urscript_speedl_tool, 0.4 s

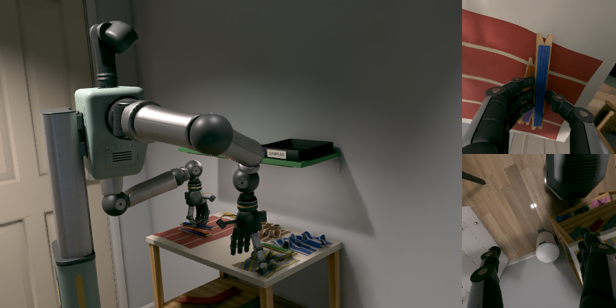R 23 554 1340, 0 100 0, -41 0 91, 126, tips 0 -75 145, 23 74 147, 0 74 147, -23 74 147. L -182 642 1950, 0 100 -1, -56 -1 -83, 16, tips 0 18 145, 23 -16 147, 0 -16 146, -23 -15 146. Base. Camera 701, -1 18 98, 100 6 0

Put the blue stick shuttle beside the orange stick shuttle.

speedl(in_tool([0.000, 0.000, 0.000, 0.00, 0.00, 0.00]), a=5) # right
rq_move(0) # right
set_thumb([0.000, 0.000, 0.000]) # right
set_index([0.000, 0.000, 0.000]) # right
set_middle([0.000, 0.000, 0.000]) # right
set_ring([0.000, 0.000, 0.000]) # right
speedl(in_tool([-0.089, -0.023, 0.035, 0.01, 0.01, 0.48]), a=5) # left
rq_move(253) # left
set_thumb([0.000, 0.000, 0.000]) # left
set_index([0.000, 0.000, 0.000]) # left
set_middle([0.000, 0.000, 0.000]) # left
set_ring([0.000, 0.000, 0.000]) # left
set_base([0.000, 0.000, 0.000])
